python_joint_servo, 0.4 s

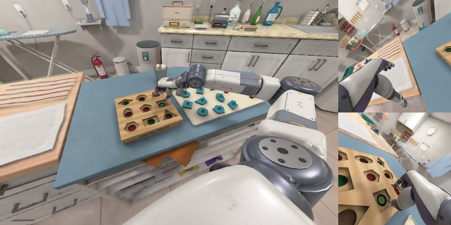R joints 69 78 -70 122 -111 37 -160, 536 -257 1013, 28 16 -95, 82 48 33, 20, tips 15 22 125, 15 71 125, 7 44 74, -10 40 66, -21 39 60. L joints 131 51 -94 104 -88 88 -127, 523 218 1253, 0 0 -100, -100 0 0, 96, tips 15 12 123, 21 -106 124, 4 -106 125, -13 -107 122, -28 -104 102. Torso joints 680. Base. Camera 117 -43 1392, 58 -37 -73, -53 -84 0
right.servo_j([1.210, 1.365, -1.228, 2.123, -1.933, 0.653, -2.785])
right.gripper.move(0.020)
right.move_thumb(0.015, 0.022, 0.125)
right.move_index(0.015, 0.071, 0.125)
right.move_middle(0.007, 0.044, 0.074)
right.move_ring(-0.010, 0.040, 0.066)
right.move_little(-0.021, 0.039, 0.060)
left.servo_j([2.282, 0.886, -1.646, 1.807, -1.536, 1.538, -2.221])
left.gripper.move(0.096)
left.move_thumb(0.015, 0.012, 0.123)
left.move_index(0.021, -0.106, 0.124)
left.move_middle(0.004, -0.106, 0.125)
left.move_ring(-0.013, -0.107, 0.122)
left.move_little(-0.028, -0.104, 0.102)
torso.move(0.680)
base.move(0.000, 0.000, 0.000)

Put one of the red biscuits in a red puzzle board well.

right.servo_j([1.232, 1.426, -1.203, 2.127, -1.860, 0.690, -2.803])
right.gripper.move(0.023)
right.move_thumb(0.015, 0.021, 0.125)
right.move_index(0.015, 0.073, 0.125)
left.servo_j([2.283, 0.886, -1.645, 1.809, -1.535, 1.539, -2.220])
